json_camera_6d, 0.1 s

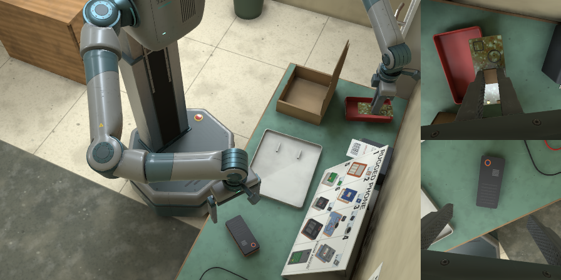R 72 208 1394, 4 56 83, -88 41 -23, 128. L 595 -119 1653, 4 56 83, -14 82 -55, 21. Camera 1428, -4 -56 -83
{"right": {"position": [0.072, 0.208, 1.394], "rotation": [0.472, 0.720, -0.509, -0.881, 0.411, -0.235], "gripper": 0.128}, "left": {"position": [0.595, -0.119, 1.653], "rotation": [0.989, 0.097, -0.111, -0.142, 0.823, -0.550], "gripper": 0.021}}

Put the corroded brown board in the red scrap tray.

{"right": {"position": [0.072, 0.208, 1.394], "rotation": [0.472, 0.721, -0.508, -0.881, 0.411, -0.235], "gripper": 0.128}, "left": {"position": [0.605, -0.146, 1.695], "rotation": [0.995, 0.054, -0.081, -0.090, 0.827, -0.555], "gripper": 0.016}}
